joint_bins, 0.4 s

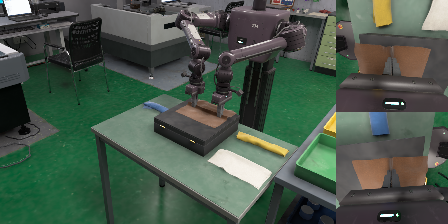R joints 99 12 -116 78 -68 14 66, 533 -53 107, 0 0 -100, -100 0 0, 2. L joints 99 21 -115 83 -69 11 62, 531 105 107, 0 0 -100, 100 -1 0, 2. Torso joints 710. Base. Camera 1622 733 797, -65 -58 -48, -67 74 1

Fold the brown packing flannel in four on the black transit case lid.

126 117 124 102 128 138 114 3 129 116 121 104 132 140 117 3 129 128 128 128
